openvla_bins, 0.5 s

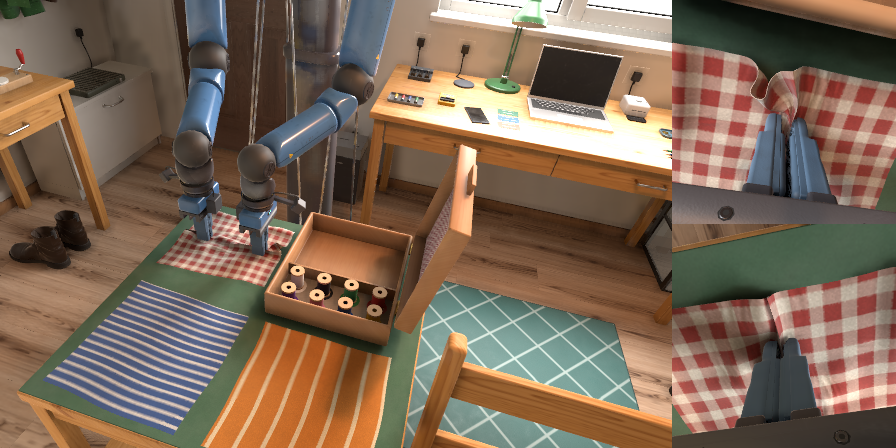R -309 22 1021, -7 78 62, 27 -58 77, 4. L -175 54 998, -8 78 61, -27 58 -77, 7. Base. Camera 1465, 8 -78 -62

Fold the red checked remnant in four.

128 128 127 129 128 128 13 128 128 128 129 129 129 12 128 128 128
